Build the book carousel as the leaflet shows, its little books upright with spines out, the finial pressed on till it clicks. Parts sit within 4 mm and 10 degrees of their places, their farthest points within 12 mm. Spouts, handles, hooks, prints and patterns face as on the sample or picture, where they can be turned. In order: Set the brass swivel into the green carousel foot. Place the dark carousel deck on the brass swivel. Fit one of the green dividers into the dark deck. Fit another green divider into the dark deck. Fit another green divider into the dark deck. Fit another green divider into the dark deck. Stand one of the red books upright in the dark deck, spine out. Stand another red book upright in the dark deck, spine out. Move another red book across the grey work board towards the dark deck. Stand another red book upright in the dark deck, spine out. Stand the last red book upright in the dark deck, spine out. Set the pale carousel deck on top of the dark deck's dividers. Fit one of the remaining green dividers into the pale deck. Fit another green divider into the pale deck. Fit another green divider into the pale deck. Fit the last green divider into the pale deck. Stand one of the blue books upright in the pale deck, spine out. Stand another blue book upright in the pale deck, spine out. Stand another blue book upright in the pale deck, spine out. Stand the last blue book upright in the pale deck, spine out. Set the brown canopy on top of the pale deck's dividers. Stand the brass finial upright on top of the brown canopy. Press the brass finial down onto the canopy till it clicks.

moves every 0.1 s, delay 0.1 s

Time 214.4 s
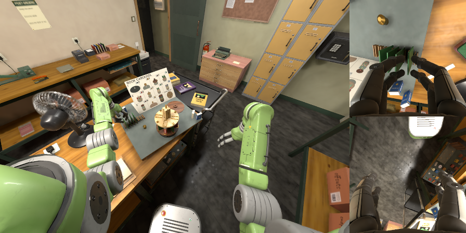C548 R581644326500600500402500518126t518426647i518574647m482574647r482426647e559608256 L406664389516598514428521434012t519514646i518486647m482486647r482514647e428608310 E510548

L501507498
L501504498
hold
hold
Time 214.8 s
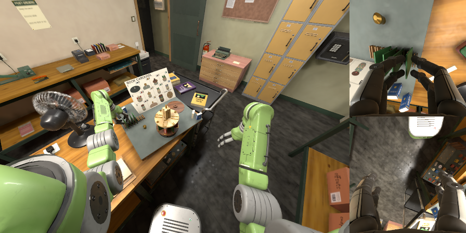C548 R581644326500600500402500518126t518426647i518574647m482574647r482426647e559608256 L406667389516598514428521434012t519514646i518486647m482486647r482514647e428609309 E510548

hold
L501499499t500495500i500505500m500505500r500495500
L501500499501500501500
L501500499t500495500i500505500m500505500r500495500
Lt500495500i500505500m500505500r500495500
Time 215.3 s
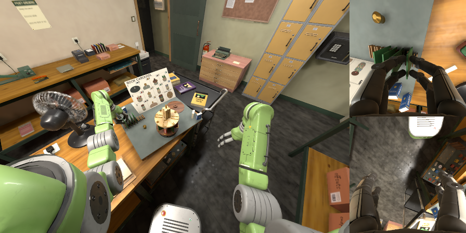C548 R581644326500600500402500518126t518426647i518574647m482574647r482426647e559608256 L406667389515598515428521434004t519510646i518490647m482490647r482510647e428609309 E510548

Lt500495500i500505500m500505500r500495500
Lt500499499i500502499m500502499r500498499
Lt500495497i500509496m500508496r500492496
L501498499t500491495i500515492m500514492r500487493
L501492499t500489494i500517491m500517491r500484491
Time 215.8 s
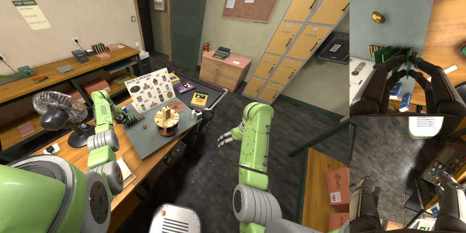C548 R581644326500600500402500518126t518426647i518574647m482574647r482426647e559608256 L406667389515598515428521434000t519508646i518492647m482492647r482508647e428609309 E510548

L501484498i500516492m500516492r500484492
L501479498r500485493
L502477498
L504470496503500501500
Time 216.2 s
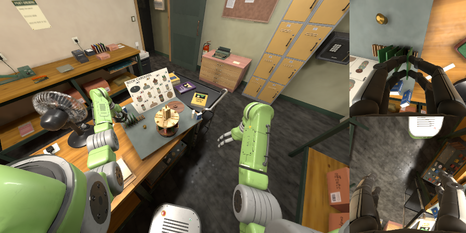C548 R581644326500600500402500518126t518426647i518574647m482574647r482426647e559608256 L406660389515598515428521434000t519508646i518493646m482493646r482508646e428607309 E510548

L507464493505501502500
L513464487508501503500
L520466482511501504500
L528471475514501505500
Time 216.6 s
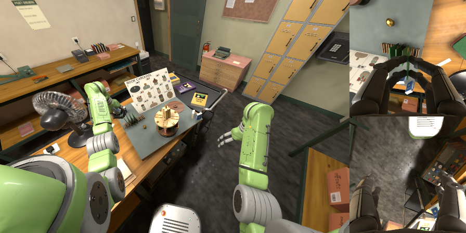C548 R581644326500600500402500518126t518426647i518574647m482574647r482426647e559608256 L410647386512596524427525437000t519507646i518493646m482493646r482508646e433610300 E510548

L535476470516501505500e527526454
L539482467515501504500
L541485466513502502500
L542489468508502500500
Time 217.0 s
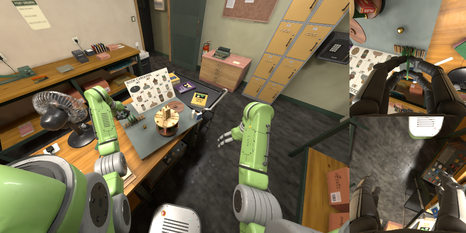C548 R581644326500600500402500518126t518426647i518574647m482574647r482426647e559607257 L424637374506589545424533444000t519507646i518493646m482493646r482508646e444621281 E510548

L542492470503502499500
L543493473499502497500
L545493476497502496500
L547493480497503496500
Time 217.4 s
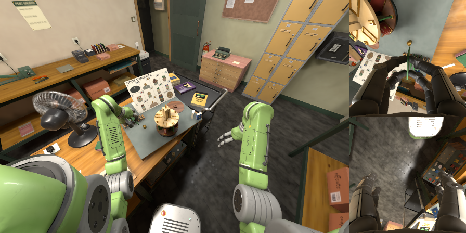C548 R581644326500600500402500518126t518426647i518574647m482574647r482426647e559607257 L442633363508587549423537448000t519507646i518493646m482493646r482508646e450624270 E510548

L549492484496503496500
L550492491491502496500
L550491499487502497500
L545491506485502498500
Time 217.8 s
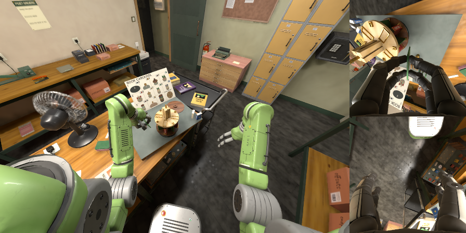C548 R581644326500600500402500518126t518426647i518574647m482574647r482426647e559607257 L463630357514591540423536446000t519507646i518493646m482493646r482508646e455619273 E510548

L540491511484502499500
L536491513484502501500
L534492514485501502500
L533493516486501502500
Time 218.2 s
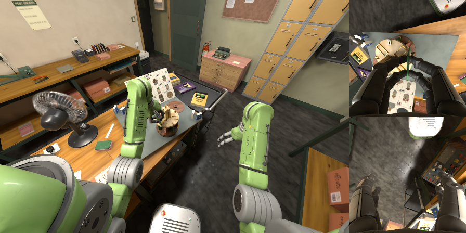C548 R581644326500600500402500518126t518426647i518574647m482574647r482426647e559607257 L480626361514597518422522442000t519507646i518493646m482493646r482508646e461603287 E510548

L533493518487501502500e518463536
L529495517491500502500e517470530
L522498514496500501500e513481521
L514502509499500500500
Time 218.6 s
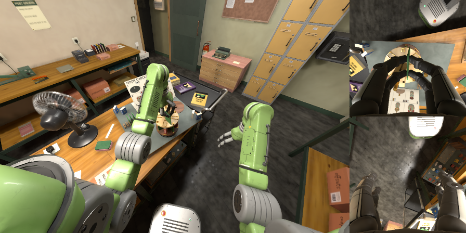C548 R581645326500600500402500518126t518426647i518574647m482574647r482426647e559608256 L493624368510599501421509439000t519507646i518493646m482493646r482508646e468590299 E510548

L507505505500500500500
L502507501
L500506500e500502501
L499504499
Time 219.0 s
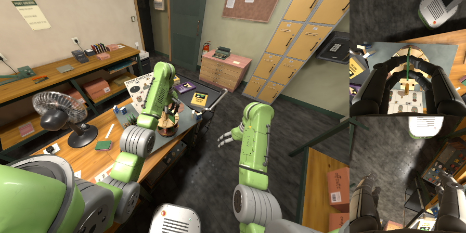C548 R581644326500600500402500518126t518426647i518574647m482574647r482426647e559608256 L496626371510599500421508439000t519507646i518493646m482493646r482508646e469591301 E510548

hold
hold
hold
hold
hold
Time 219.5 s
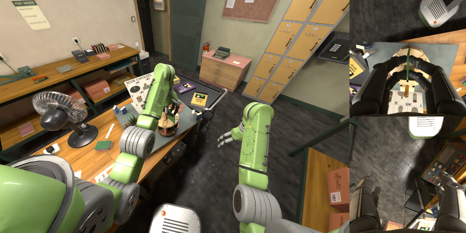C548 R581645326500600500402500518126t518426647i518574647m482574647r482426647e559608256 L496627371510599500421508439000t519507646i518493646m482493646r482508646e469591301 E510548

L498499498
hold
L498500499
hold
hold
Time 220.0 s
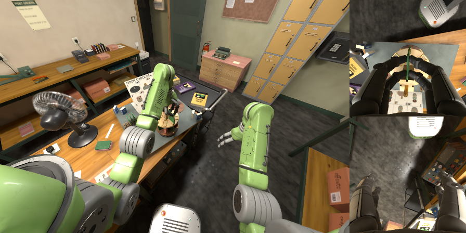C548 R581644326500600500402500518126t518426647i518574647m482574647r482426647e559608256 L496627371510599500421508439000t519507646i518493646m482493646r482508646e469591301 E510548

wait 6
L500499499t500491496i500516492
L500499501499500500500
L499499502
L498499502
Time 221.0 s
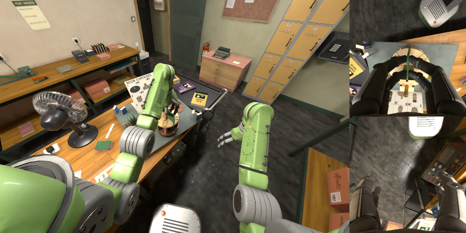C548 R581644326500600500402500518126t518426647i518574647m482574647r482426647e559608256 L496627371510599499421508439000t519508646i518493646m482493646r482508646e469590302 E510548

L497500502
L497499502
L497499501501500501500
L498499500502500501500
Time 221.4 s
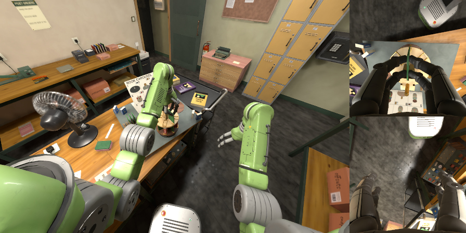C548 R581644326500600500402500518126t518426647i518574647m482574647r482426647e559608256 L495627373510599499421508439000t519508646i518493646m482493646r482508646e469590303 E510548

L499499499503500502500
L499499499503500502500
L499499499503500502500
L499500499502500502500
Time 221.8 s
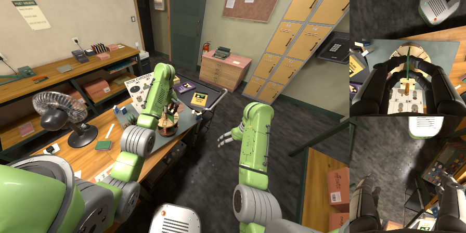C548 R581645326500600500402500518126t518426647i518574647m482574647r482426647e559608256 L495627373507600503421508439000t519508646i518493646m482493646r482508646e469591301 E510548

L499500498502500501500
L499501499502500501500
L499502499
L499503499
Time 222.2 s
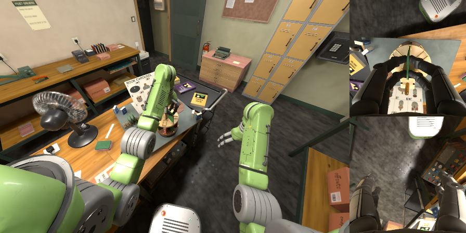C548 R581645326500600500402500518126t518426647i518574647m482574647r482426647e559608257 L495627373506600506421508440000t519508646i518493646m482493646r482508646e469592300 E510548

L498504500
L498504500
L498506500
L498507500
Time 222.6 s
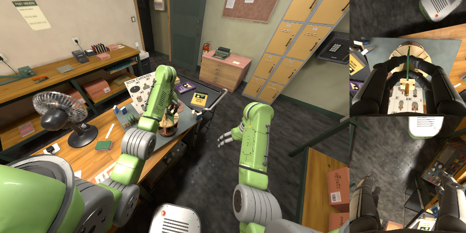C548 R581645326500600500402500518126t518426647i518574647m482574647r482426647e558608257 L495628373506600506421508440000t519507646i518493646m482493646r482508646e469593301 E510548

L498508500499500500500
hold
L498500501500500500500
L497499501
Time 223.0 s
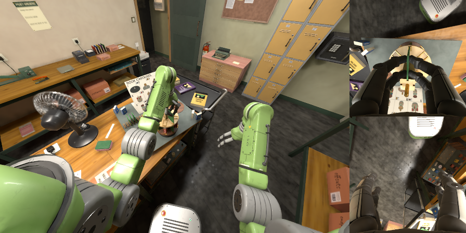C548 R581645327500600500402500518126t518426647i518574647m482574647r482426647e558608258 L495628374506600506421508440000t519507646i518493646m482493646r482507646e469593302 E510548

hold
hold
hold
hold
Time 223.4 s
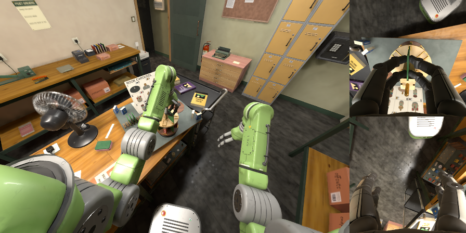C548 R581645326500600500402500518126t518426647i518574647m482574647r482426647e559608257 L495628373506600506421508440000t519508646i518493646m482493646r482508646e469593300 E510548

hold
L498497500498499500500
L499495499496499499500
L500496497496500497500
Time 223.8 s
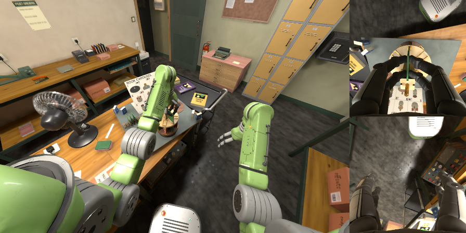C548 R581644326500600500402500518126t518426647i518574647m482574647r482426647e559608257 L495627373506600504421507439000t519508646i518493646m482493646r482508646e469591302 E510548

L501498495497500497500
L501499495498500498500
hold
hold
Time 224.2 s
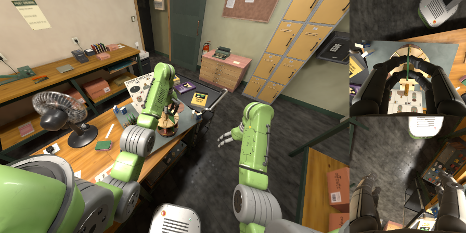C548 R581644326500600500402500518126t518426647i518574647m482574647r482426647e559608256 L495627371509600500421507439000t519508646i518493646m482493646r482508646e469590301 E510548

hold
hold
hold
hold
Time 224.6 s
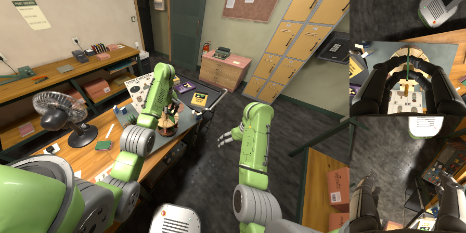C548 R581645326500600500402500518126t518426647i518574647m482574647r482426647e559608256 L495627372509600499421507439000t519508646i518493646m482493646r482508646e469590302 E510548

L500499499499499501500
L501500499498499502500
L502500500498499502500
L500500500
